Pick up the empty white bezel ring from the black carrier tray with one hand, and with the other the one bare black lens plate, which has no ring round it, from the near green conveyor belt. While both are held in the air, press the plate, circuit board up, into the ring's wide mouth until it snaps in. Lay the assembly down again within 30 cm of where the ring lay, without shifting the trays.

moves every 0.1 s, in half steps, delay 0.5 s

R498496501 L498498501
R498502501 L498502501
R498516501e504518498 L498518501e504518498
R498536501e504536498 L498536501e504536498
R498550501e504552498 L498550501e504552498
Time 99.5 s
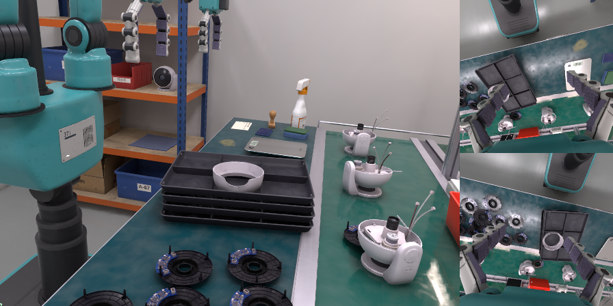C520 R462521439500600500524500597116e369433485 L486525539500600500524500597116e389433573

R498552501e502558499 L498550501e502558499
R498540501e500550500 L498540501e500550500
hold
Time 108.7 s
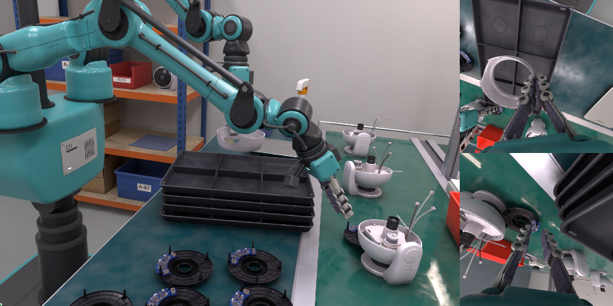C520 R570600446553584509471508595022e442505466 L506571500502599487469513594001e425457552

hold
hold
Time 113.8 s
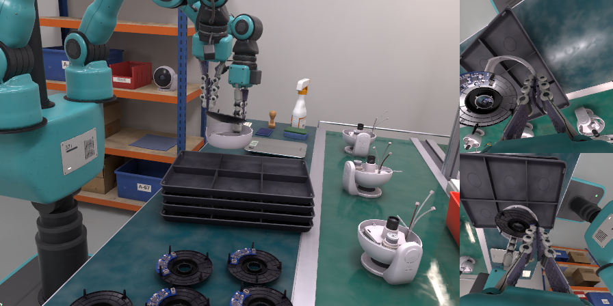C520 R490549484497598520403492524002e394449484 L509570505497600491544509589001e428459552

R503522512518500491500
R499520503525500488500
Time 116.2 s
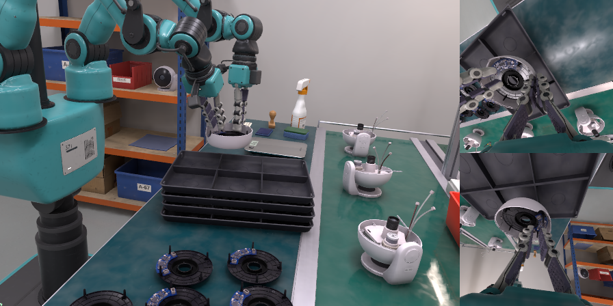C520 R495565490526583548411501546013e398452479 L509570505497600491544509589001e428459552

R520500504505556496500
R520500504505554496500
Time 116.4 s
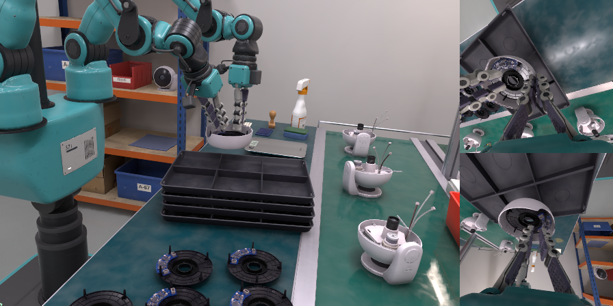C520 R497565491534583545419501559013e397451480 L509570505497600491544509589001e428459552

R522502505505550496500
R525504506503544496500
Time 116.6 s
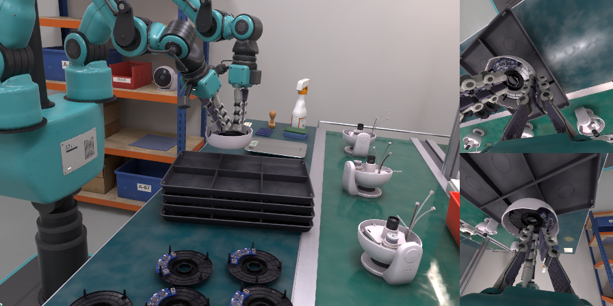C520 R498565491541582540428502570013e395450482 L509570505497600491544509589001e428459552

R531508510501532497500
R534512511501520497500
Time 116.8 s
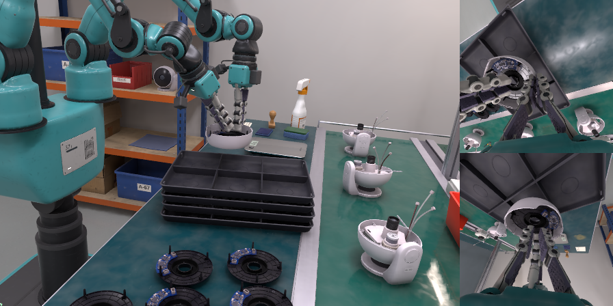C520 R500566491548581535439502579013e395450483 L509570505497600491544509589001e428459552

R527512510
hold
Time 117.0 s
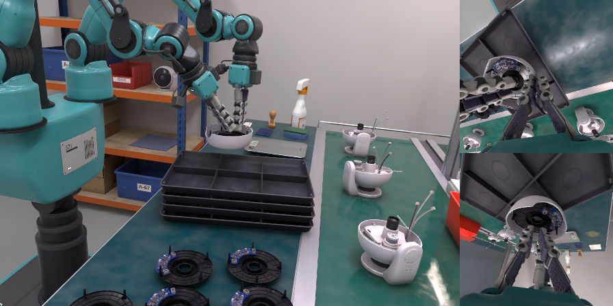C520 R502566491553580528451501587013e394449484 L509570505497600491544509589001e428459552

hold
hold
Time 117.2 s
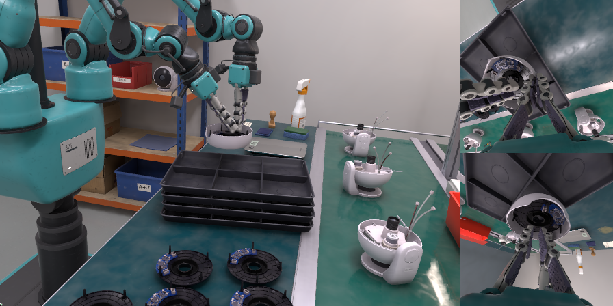C520 R504566492557579522463501593013e394449485 L509570505497600491544509589001e428459552

R498496501
hold
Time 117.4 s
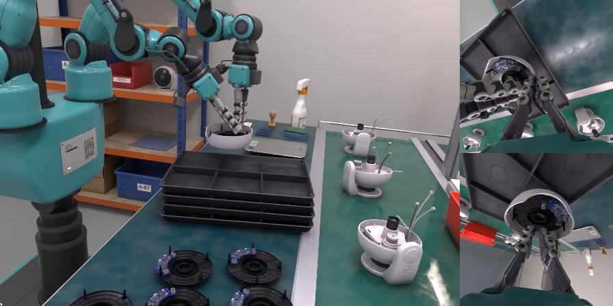C520 R506567493559579518470501595013e396450486 L509570505497600491544509589001e428459552

hold
R505500502
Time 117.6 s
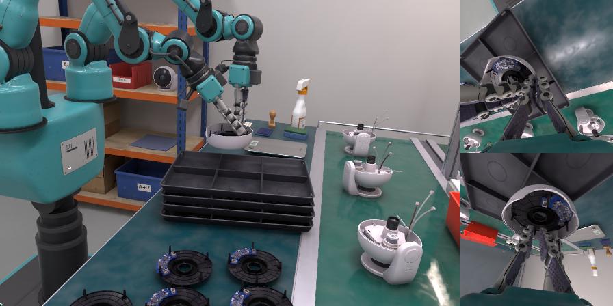C520 R508569493560578518471501596013e398451486 L510570505497600491544509589001e428459552

R511504504502502499500
R516506506
